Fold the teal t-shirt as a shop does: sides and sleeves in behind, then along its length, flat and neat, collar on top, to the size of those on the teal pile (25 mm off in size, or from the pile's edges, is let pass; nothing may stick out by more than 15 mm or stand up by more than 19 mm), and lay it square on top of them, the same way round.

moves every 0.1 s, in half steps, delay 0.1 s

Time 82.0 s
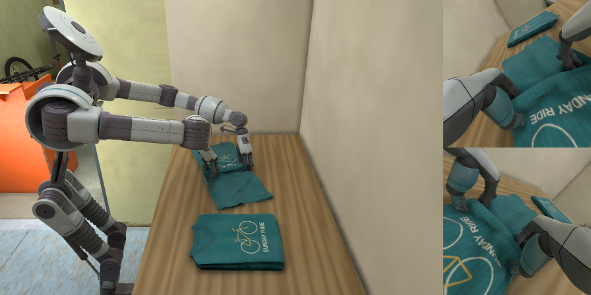C529 R478745624501600499560499420028t522538651i529585653m506589653e469649542 L523743638500600500462500593028t522462651i530416653m506412653e416669707

Rt501516495i500487497m500491498 Lt501485496i500512498m500508499
Ri500491498 Lt501489497i500510498m500507499
Rt501509497i500490498m500495499 Lt501490497i500510498m500506500
Rt501511496i500488497m500495499 Lt501487496i500512497m500506500
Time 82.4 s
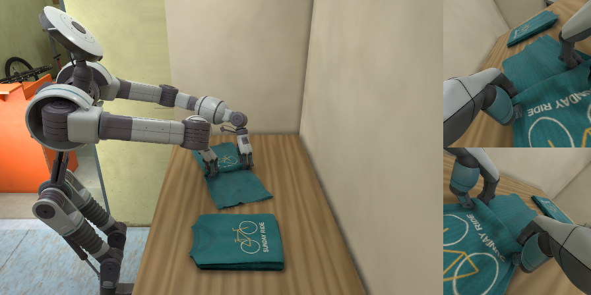C529 R477745624500600500560499420006t523551648i530576652m506579651e469649542 L523743638500600500462500593007t523450649i530424652m506422651e416668707

Rt501512496m500495500 Li500513497m500505500
Rt501514495i500487496m500495500 Lt501485495i500514496m500505499
Ri500486496 Lt501484494i499515496m500505499
Rt501515495i500485496m501495499 Lt501483494i499516495m500506499
Ri499484496 Lt501482493
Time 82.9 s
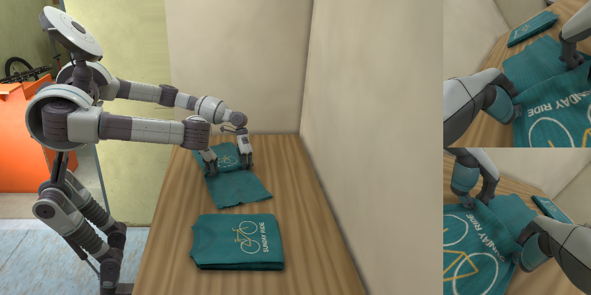C529 R477745624500600500560499420003t524551649i530576653m506574652e469649542 L523743638500600500462500593004t523450650i529425653m506427653e416668707

Rt501517494i499484495m500495499 Li500517494m500506498
Rt501518493i499483494m500494498 Lt502480492i500518494m501506498
Ri500483494
Rt501519492i500482494m500494498
Li500518494m500507498
Lt501479492
Rt501520492m501494498 Li500519493m500507497
Lt501478491
Lm500507497
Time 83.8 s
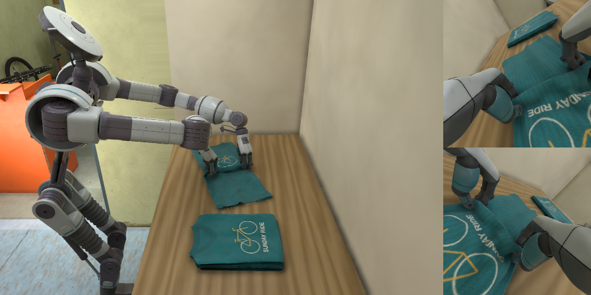C529 R477745624501600500560499420002t524551650i529575654m506573653e469648542 L523743638500600500462500593003t523450651i530425654m505428653e416668707

Ri499481493
Rm500493497
hold
Rt501521491
R498500502 L501500504
R498490500 L501490504
R500480500 L502480502
R500472500 L502472500i499520493
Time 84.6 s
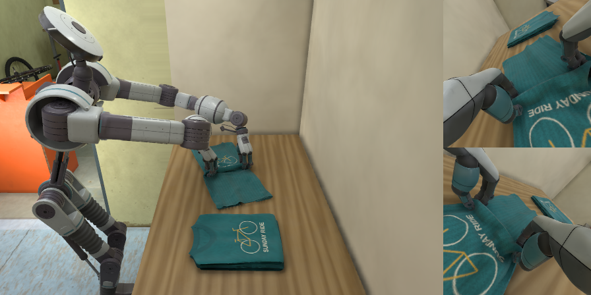C529 R477744624500600500561500420002t523551650i529575654m506572653e470647541 L523742638500600500462500593003t523450651i530425654m505428653e416667708

R498468500 L500468500
R498466500 L500466500m501507497
R500462500 L500462500t502477491
R500460500500500500500e506466499 L502460500m501507497
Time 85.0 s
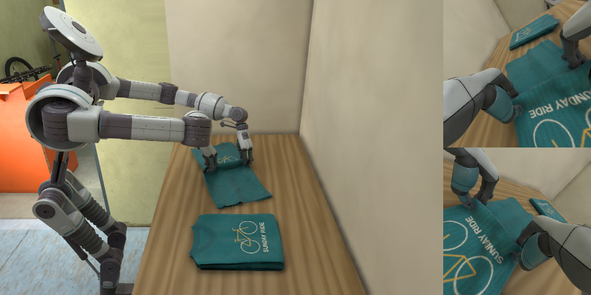C529 R477736624500600500561500420002t523551650i529575654m506572653e470643540 L523734638500600500462500593003t523451651i529426654m506429653e415665709

R498458500e507446505 L502458502e503476508
R498454500e505442505 L502454500i501521492m500508497e503474508
R500450500 L502450500t502477490e503476507
R498452500e502456498 L500450500t502476490e501480506
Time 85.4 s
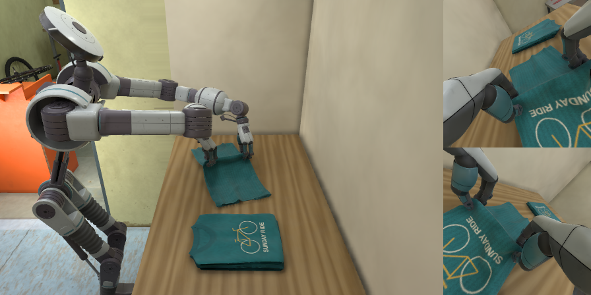C529 R477726624501600500561500420002t523551650i529575654m506572653e472632541 L524724639500600500462500593003t523450651i530426655m506429654e416659711

R498448498e501434504 L500448500e501478508
R500444498e500434502 L502444500e503476508
R498442498498498500500 L502444500500498500500e503476507
R499442496e499452492 L502444500e501476508
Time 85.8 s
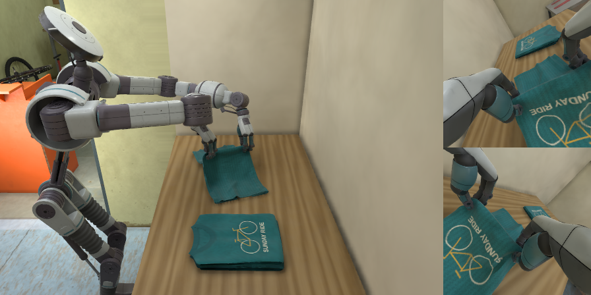C529 R477715624501600500561500420002t523551650i529575654m506572653e472619541 L524713639500600500462500593003t524450651i531426655m505429654e416654713

R501440494500498502500e494428497 L500440500500498500500e501474508
R499440496500496502500e493428495 L500442500500496502500e501474506
R499438496500496500500e493444489 L502438500
R499442494500496500500 L500440500500496500500
